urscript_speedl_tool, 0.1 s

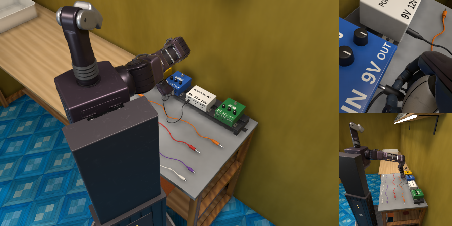R -5 1086 1149, 4 93 37, 71 23 -66, 3, tips 15 27 90, 15 47 92, 6 38 54, -8 36 48, -18 35 44. Base. Camera 1136, 0 73 68, 100 0 0

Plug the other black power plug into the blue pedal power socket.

speedl(in_tool([0.000, 0.000, 0.000, 0.00, 0.00, 0.00]), a=5)
rq_move(255)
set_thumb([0.000, 0.000, 0.000])
set_index([0.000, 0.000, 0.000])
set_middle([0.000, 0.000, 0.000])
set_ring([0.000, 0.000, 0.000])
set_little([0.000, 0.000, 0.000])
set_base([0.000, 0.000, 0.00])
